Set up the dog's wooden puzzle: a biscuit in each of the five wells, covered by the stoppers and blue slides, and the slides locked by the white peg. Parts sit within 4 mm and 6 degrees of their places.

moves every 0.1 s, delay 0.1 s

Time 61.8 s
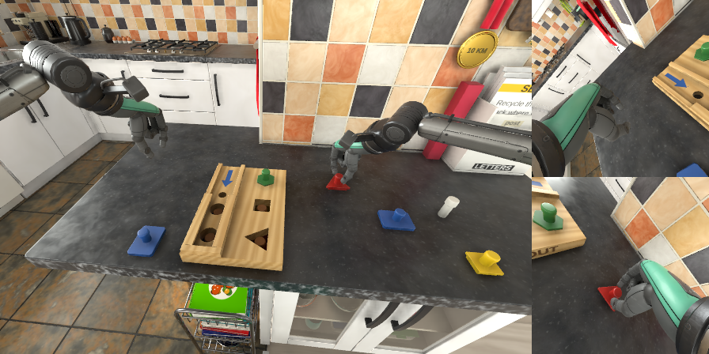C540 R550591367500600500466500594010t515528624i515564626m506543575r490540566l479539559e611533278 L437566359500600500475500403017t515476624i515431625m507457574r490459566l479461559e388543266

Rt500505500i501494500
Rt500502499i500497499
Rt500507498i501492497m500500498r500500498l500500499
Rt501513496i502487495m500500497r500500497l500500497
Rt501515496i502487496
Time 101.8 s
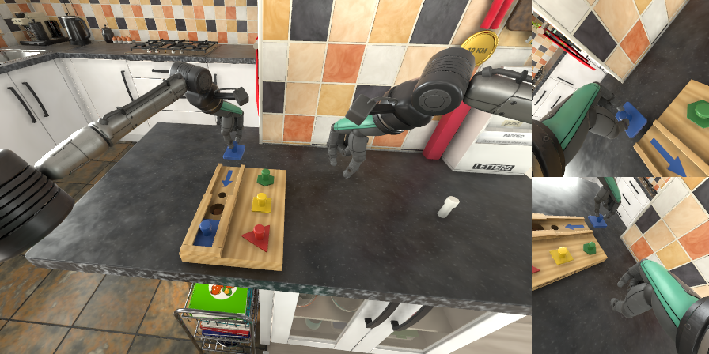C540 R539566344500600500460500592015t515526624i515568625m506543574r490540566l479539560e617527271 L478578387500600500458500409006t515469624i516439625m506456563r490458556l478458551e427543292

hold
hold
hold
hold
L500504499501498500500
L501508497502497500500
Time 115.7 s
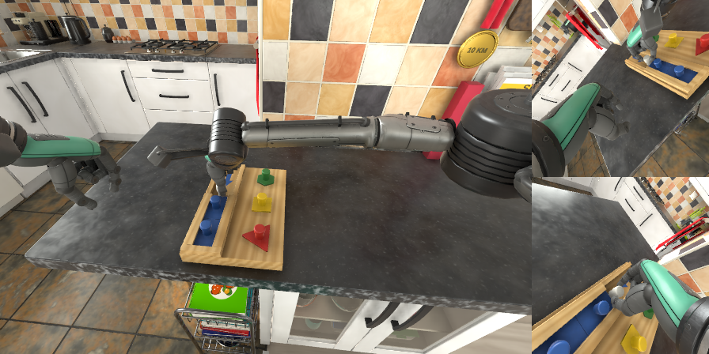C540 R474586349501600504466496594011t516529624i516566625m506545563r490543556l478542550e565529304 L428567321501600500461500408015t515475625i515432625m507457574r490460566l479461559e372535229

Rm500500501r500500501l500500501
R500498500t500498500i500501500m500499505r500498504l500498504
R500493500m500498507r500499503l501497504e501493499
R500487500i499501500m500499507r500498506l500499503
R500483500t499499501m500500505r500499505l501498503
R500485499m500501504r500500504l501498503
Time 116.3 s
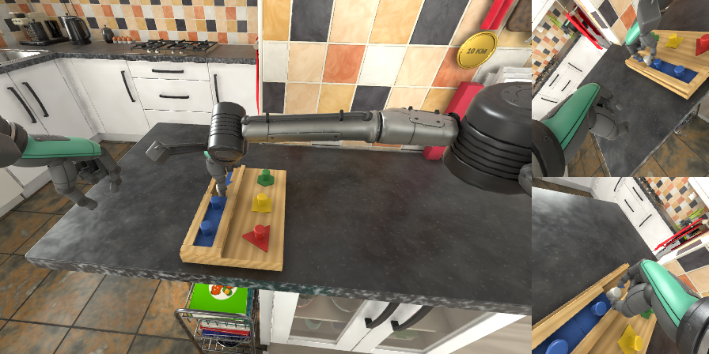C540 R474582349500600504466496594014t516526624i515568626m506543571r490540562l478540555e565526304 L428567321501600500461501408015t515475625i515432625m507457574r490460566l479461559e372535229

R500490500m500500502r500500502l501499503
Rm500500502r500500502
Rr500500502
Rr500500502l500500501
R500498499t500498500i500501500l500500501
R500492499t500492500i500507500l500500501
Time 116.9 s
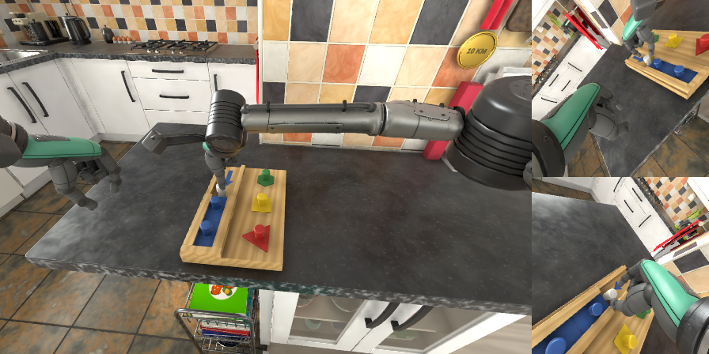C540 R474580349501600504466496594015t515526625i515568626m507543574r490541566l479539558e566525304 L428567321500600500461500408015t515475625i515432625m507457574r490460566l479461559e372535229

R501484499t500489500i500511500
R507474496
R515467491
R526467484e527483491
R535472479e536484487
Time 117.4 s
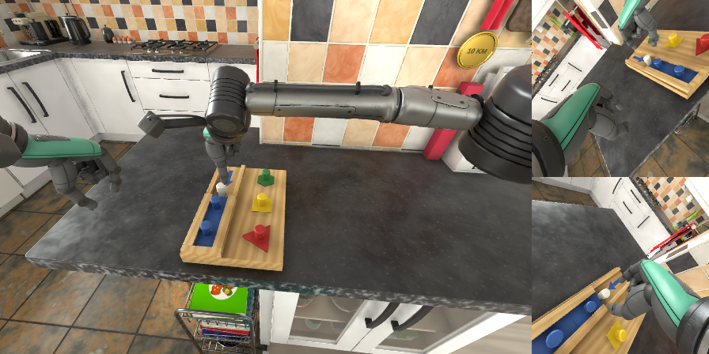C540 R478568346500600504466496594031t515515625i515579626m506543574r490541566l478539559e572520302 L428567321501600500461501408015t515475625i515432625m507457574r490460566l479461559e372535229

R538476477
R535479479
R526486484
R517490489
R509495494
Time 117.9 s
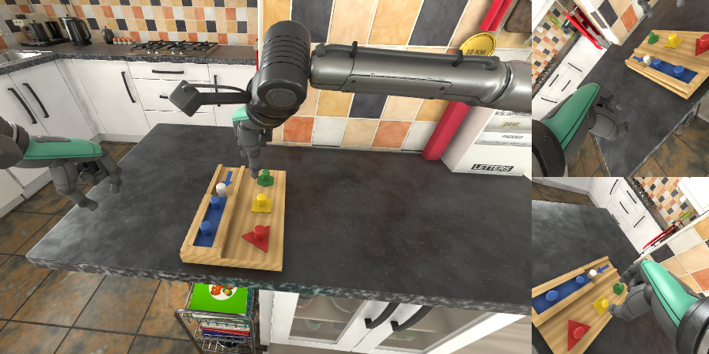C540 R494558337500600505466495594032t515515625i515579626m506543574r490541566l478539559e587517296 L428567321501600500461501408015t515475625i515432625m507457574r490460566l479461559e372535229

hold
hold
hold
hold
hold
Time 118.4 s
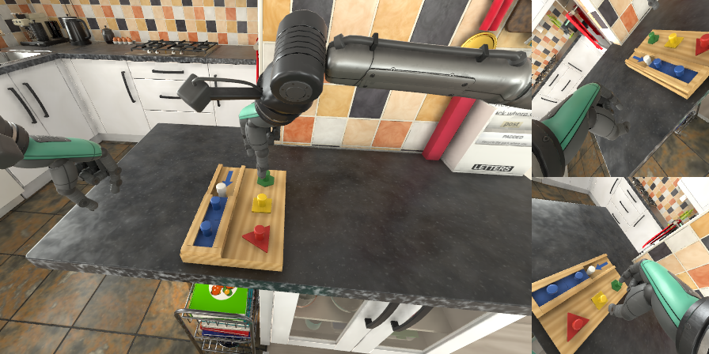C540 R495558336500600504466496594032t515515625i515579626m506543574r490541566l478539559e588517295 L428567321501600500461501408015t515475625i515432625m507457574r490460566l479461559e372535229

hold
hold
hold
hold
hold
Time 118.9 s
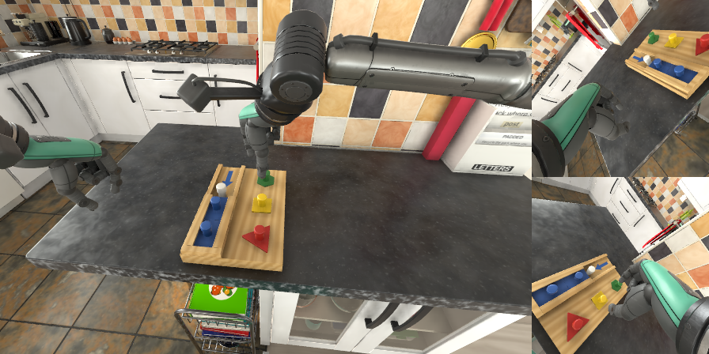C540 R495558336500600504466496594032t515515625i515579626m506543574r490541566l478539559e588517295 L428567321500600500461501408015t515475625i515432625m507457574r490460566l479461559e372535229

done
